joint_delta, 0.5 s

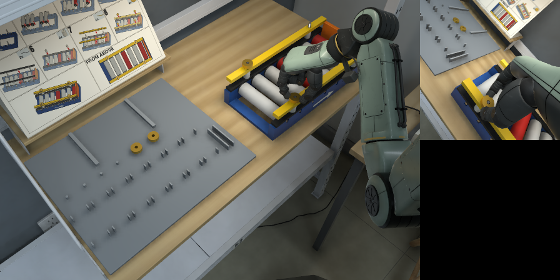R joints 5 0 121 33 -101 -50, 477 84 112, -1 0 -100, 54 84 -1, 9, tips 18 36 148, 21 76 150, 8 53 78, -14 50 70. Torso joints 790. Base. Camera -195 378 855, 60 -7 -80, -12 -99 -1

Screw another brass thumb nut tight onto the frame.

R463450554392590676491t505528490i505471489m500500498r500501497 B500500500
